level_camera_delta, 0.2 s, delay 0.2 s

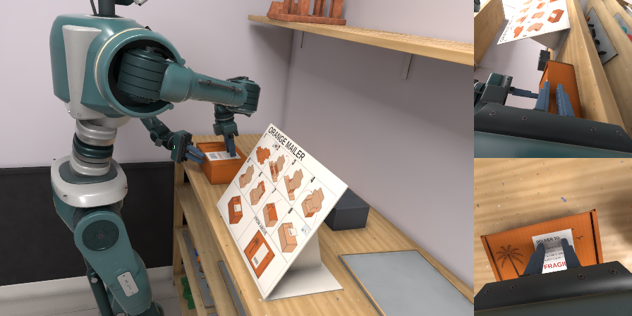R 17 501 1323, 23 97 8, 32 0 -95, 33. L -88 523 1287, 79 18 -58, -15 98 10, 14. Base. Camera 1408, 3 37 93, 100 -8 0

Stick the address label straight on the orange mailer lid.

R459504487500500501500 L501500501500500500500 B500500500
